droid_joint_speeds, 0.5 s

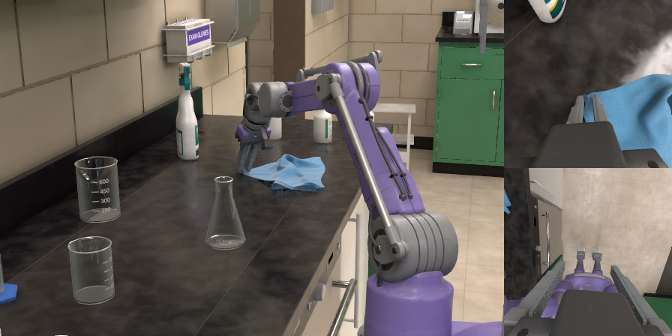R joints -34 13 43 -4 84 34, 347 38 370, 0 0 -100, 0 -100 0, 80. L joints 39 43 99 2 57 7, 556 666 15, 34 33 -88, 71 -70 1, 14. Torso joints 299. Camera -1242 85 578, 91 28 -29, 29 -96 -2

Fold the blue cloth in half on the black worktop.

[0.00, 0.00, 0.00, 0.00, 0.00, 0.00, 0.00, 0.00, 0.00, 0.00, 0.00, 0.00, 0.01, 0.91, 0.000]
